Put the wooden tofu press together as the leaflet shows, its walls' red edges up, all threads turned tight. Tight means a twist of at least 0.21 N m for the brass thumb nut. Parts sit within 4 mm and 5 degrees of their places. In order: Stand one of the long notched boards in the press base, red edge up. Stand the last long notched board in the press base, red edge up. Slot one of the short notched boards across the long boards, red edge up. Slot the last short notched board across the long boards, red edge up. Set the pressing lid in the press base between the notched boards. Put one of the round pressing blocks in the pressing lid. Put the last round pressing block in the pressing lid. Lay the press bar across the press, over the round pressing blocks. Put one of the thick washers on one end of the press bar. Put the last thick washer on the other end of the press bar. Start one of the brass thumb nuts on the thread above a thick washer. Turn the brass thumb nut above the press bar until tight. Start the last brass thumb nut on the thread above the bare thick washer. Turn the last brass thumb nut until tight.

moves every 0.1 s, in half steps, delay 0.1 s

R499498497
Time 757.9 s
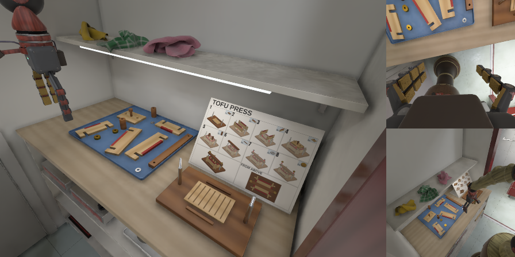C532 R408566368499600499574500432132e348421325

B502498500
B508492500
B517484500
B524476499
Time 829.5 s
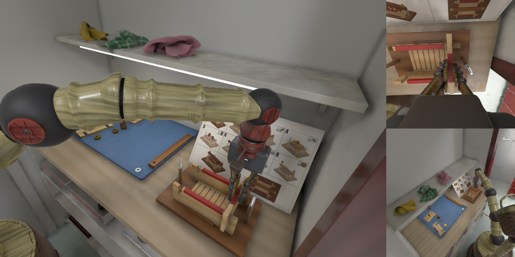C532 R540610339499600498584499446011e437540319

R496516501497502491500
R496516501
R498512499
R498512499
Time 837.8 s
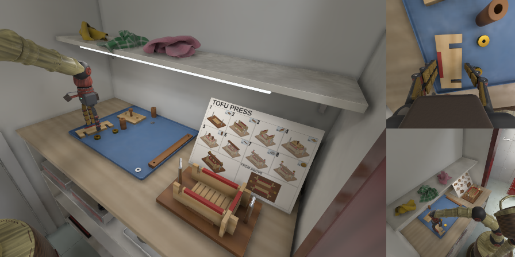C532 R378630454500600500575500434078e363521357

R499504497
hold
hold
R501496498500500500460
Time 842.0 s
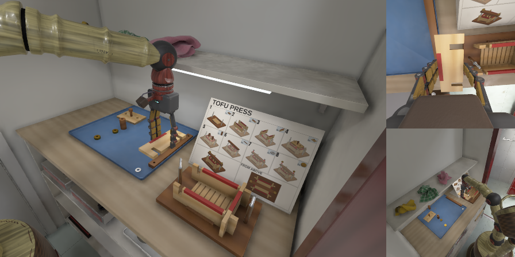C532 R483595381499600500582501442069e393513327

R610494422499498497500
R607500424499496497500
R604516427499496497500
R603530431
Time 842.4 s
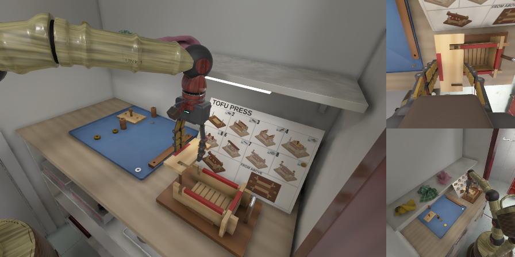C532 R506595365499600500583501444069e407519325

R598546433499498497500
R588554438499498497500
R566546452499498497500
R542530469
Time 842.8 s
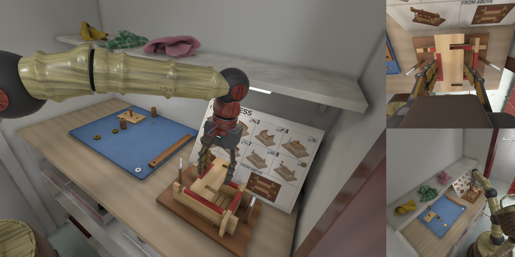C532 R526605351499600499584501445069e424529323

R517512487
R503502497
hold
hold
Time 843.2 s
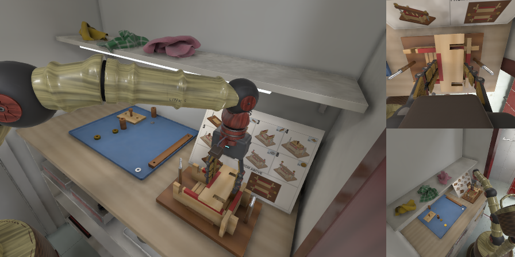C532 R530608348500600499584499446069e428532322

hold
hold
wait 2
R496496501
R493496502
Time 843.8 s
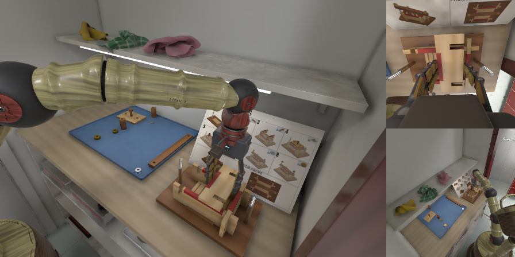C532 R530608348500600499584499445069e428533322

hold
hold
hold
R497504501502498501500
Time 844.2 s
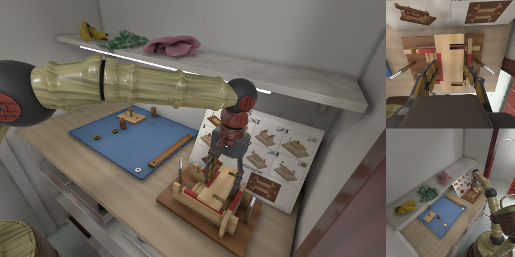C532 R530608349500600499584499445069e428532322

R497512501
R497514501
R498510499
R496504501
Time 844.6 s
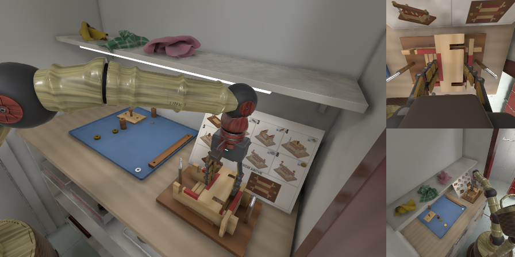C532 R530611349500600500584500446069e428533322

hold
hold
hold
R498498499502500501510
hold
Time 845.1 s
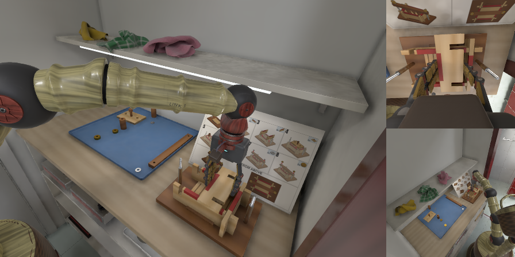C532 R530611349499600500584500446069e428533322

R498498499500500500500
hold
hold
hold
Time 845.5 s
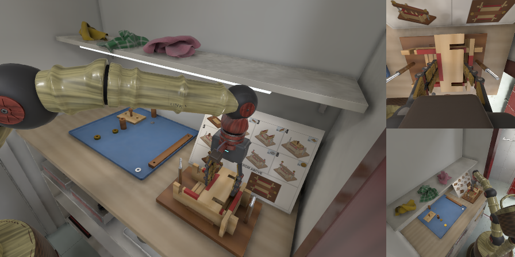C532 R530612349499600500584501446070e429533322

hold
hold
R494494500494500492500
R491490501486500479500
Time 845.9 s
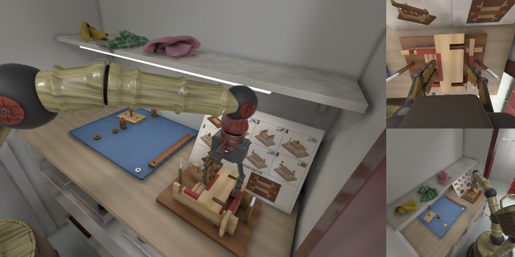C532 R530612349499600500584501446079e429533322

R486488504478500463500
R484490505473500455500
R483494507469500452500
R487498508467500451500
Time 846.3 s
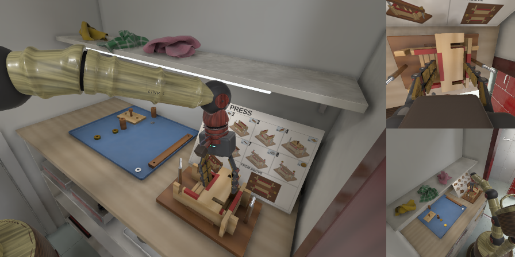C532 R528611349521597486582475448079e415525324

R489498507468500450500
R492494504470500450500
R496488501471500453500
R501490498472500457500
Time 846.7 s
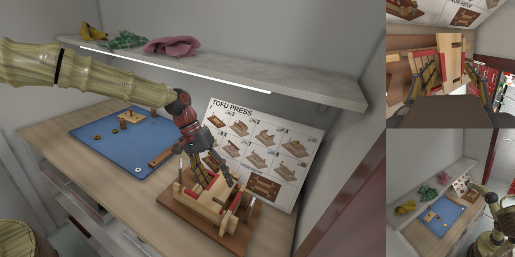C532 R526611350552578466566437458079e402521327

R505492497479500468500
R508496496489500482500
hold
R501496496
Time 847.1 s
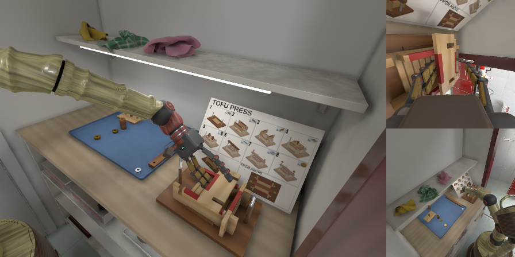C532 R527609350568558456549419469079e399524330

Re499520497
Re499520497
hold
hold
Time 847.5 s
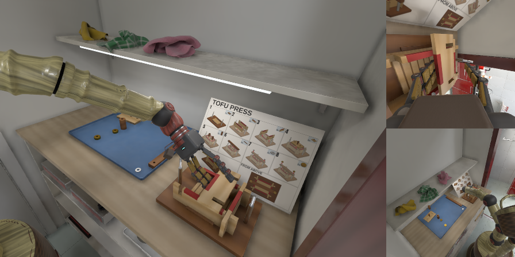C532 R528609350569558456549418469079e399526330

hold
hold
hold
R499498497
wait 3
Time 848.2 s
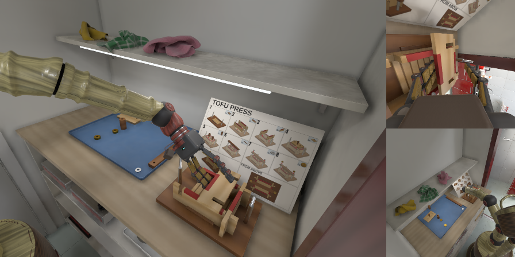C532 R528610350569558456549418469079e399526330

R498492499500500500460
R499488497500500500460
R499486497500500500460
R499486497
R498486499500500500460
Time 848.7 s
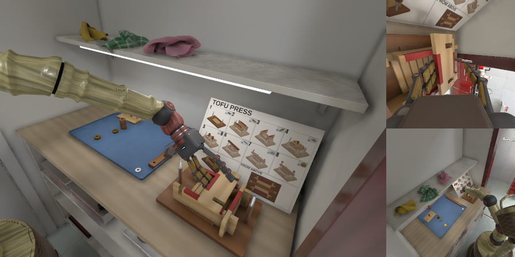C532 R528608350568558456549418469075e399525329

R498486499500500500460
R498488499500500500460
R499488497500500500460
R499490497500500500460
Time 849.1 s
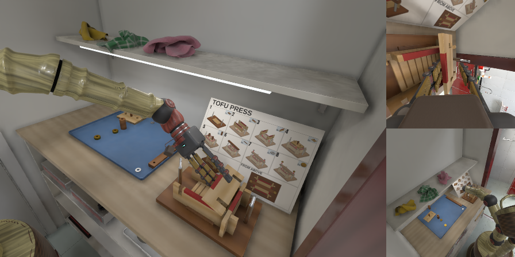C532 R528606350568558456549418469042e398525329

R498494499500500500467
R498496499
hold
hold
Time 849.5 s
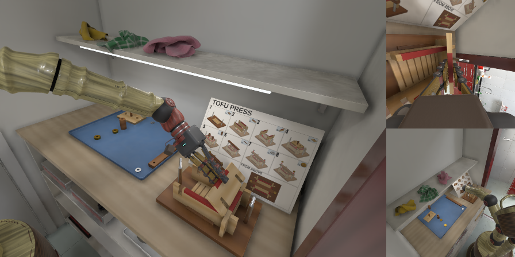C532 R528606349568558455549419469012e398525329

R498492499
R496486501502500501500
R491478503506500506500
R481472506510500516500
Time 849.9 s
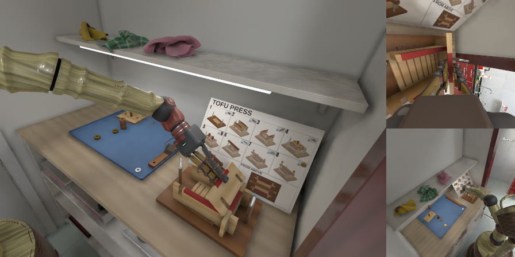C532 R528605350568558456549419469011e398524329

R469472511518500529500
R461474517524500537500
R457478522528500543500
R455482523529500547500
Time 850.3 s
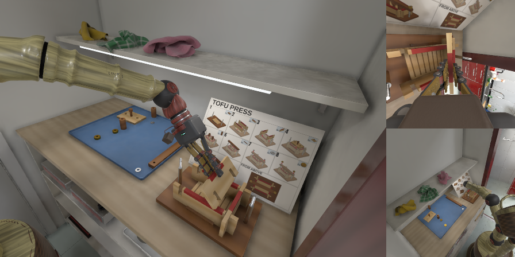C532 R523600352556574463563433460011e396519326

R455486523529500547500
R455488523529500547500
R455492521529502547500
R456494519529502545500
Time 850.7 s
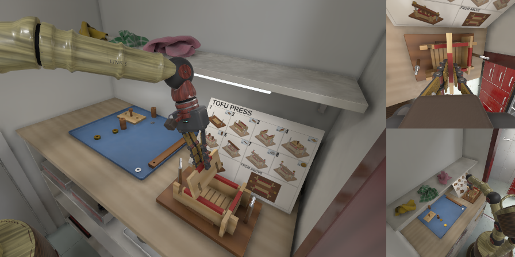C532 R514597357528594481579467449011e400518324

R465496516524500537500
R475496511515500524500
R484498505508500513500
R491498503503500505500
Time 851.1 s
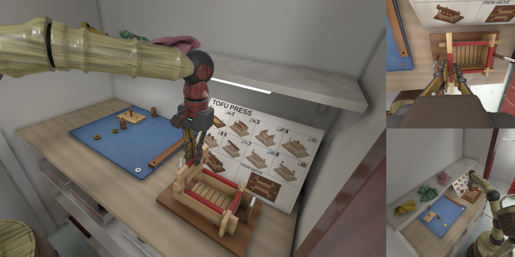C532 R507597360502600497584497446011e407520323

hold
hold
hold
hold
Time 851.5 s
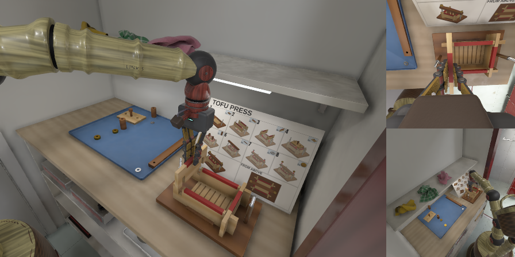C532 R506597361500600498584499446011e408520323

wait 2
R497508497
R497522495497498501500
R497538497
R498544499
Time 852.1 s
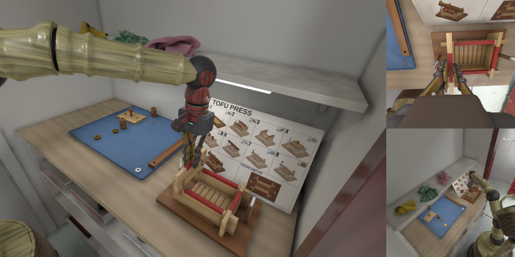C532 R506600360499600498584499446011e409520323

R496538501
R496526499
R496516499
R498512499
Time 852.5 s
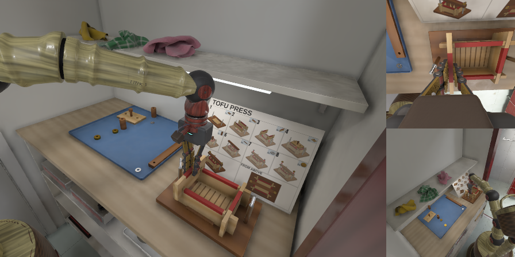C532 R506609360499600498584499446011e409522324

R498506499
hold
hold
hold
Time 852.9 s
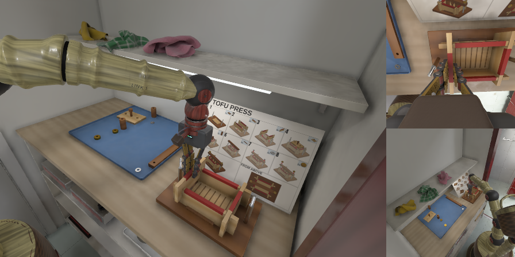C532 R506610360499600498584499446011e410522324

hold
hold
R496506501502500501500
R495516503503500503500
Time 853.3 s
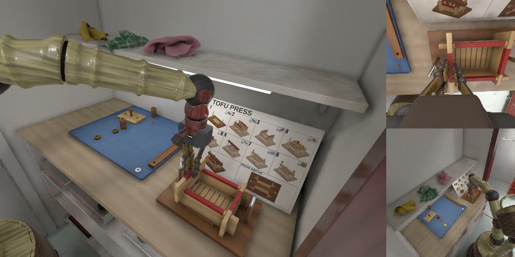C532 R506610360499600498584499446011e410522324

R496518501
R497516501
R496512501
R496510501499500497500
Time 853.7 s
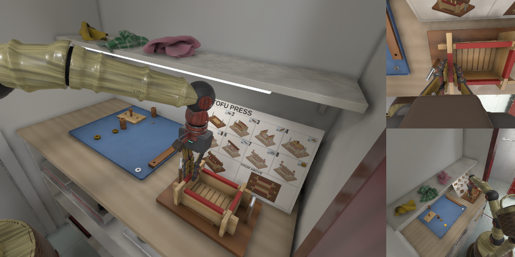C532 R506615361498600499584501446011e411523324

R496508501497500495500
R496506501
R498502499499500497500
hold
